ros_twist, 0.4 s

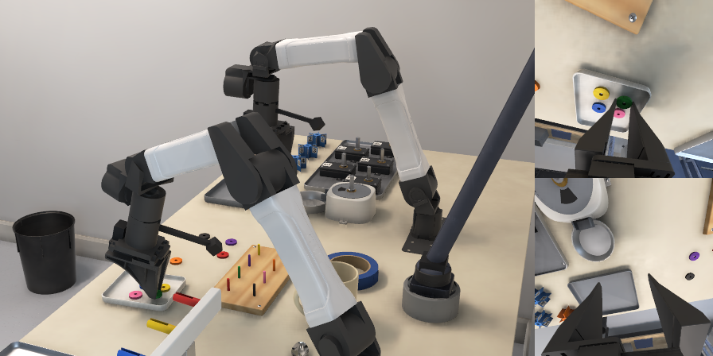R 398 -296 122, 4 2 -100, 2 100 2, 75. L 475 156 25, 23 3 -97, -18 98 -1, 24. Camera -148 1164 712, 34 -86 -37, -93 -37 -1

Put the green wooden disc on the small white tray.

right_twist: {linear: {x: 0.000, y: 0.000, z: 0.000}, angular: {x: 0.00, y: 0.00, z: 0.00}}
right_gripper: {position: 0.075}
left_twist: {linear: {x: 0.000, y: 0.000, z: -0.019}, angular: {x: 0.00, y: 0.00, z: 0.00}}
left_gripper: {position: 0.039}
